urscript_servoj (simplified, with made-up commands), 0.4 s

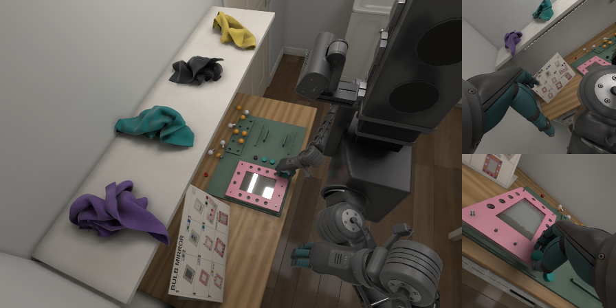R joints 6 46 -75 136 -19 -84 78, 251 -96 58, 0 -1 -100, 100 5 0, 26, tips 14 26 124, 24 68 126, 6 67 125, -10 43 56. L joints 112 134 -24 138 142 -114 23, 72 374 574, 0 0 -100, -100 0 0, 96, tips 15 12 123, 21 -106 124, 4 -106 125, -13 -107 122. Torso joints 661. Base. Camera 159 537 1250, 28 -47 -84, -93 -36 -11
right: servoj([0.1057, 0.7966, -1.3027, 2.3702, -0.3394, -1.4670, 1.3531])
right: rq_move(185)
right: set_thumb([0.014, 0.026, 0.124])
right: set_index([0.024, 0.068, 0.126])
right: set_middle([0.006, 0.067, 0.125])
right: set_ring([-0.010, 0.043, 0.056])
left: servoj([1.9503, 2.3323, -0.4167, 2.4090, 2.4775, -1.9859, 0.3947])
left: rq_move(0)
left: set_thumb([0.015, 0.012, 0.123])
left: set_index([0.021, -0.106, 0.124])
left: set_middle([0.004, -0.106, 0.125])
left: set_ring([-0.013, -0.107, 0.122])
set_torso([0.661])
set_base([0.000, 0.000, 0.0000])

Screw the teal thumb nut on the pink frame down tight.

right: servoj([0.4473, 1.0729, -1.4571, 2.3718, 0.2013, -0.8033, 0.6163])
right: rq_move(184)
right: set_middle([0.006, 0.068, 0.125])
right: set_ring([-0.010, 0.042, 0.062])
left: servoj([1.9467, 2.3304, -0.4132, 2.4064, 2.4774, -1.9866, 0.3951])
set_base([0.000, 0.000, -0.0001])
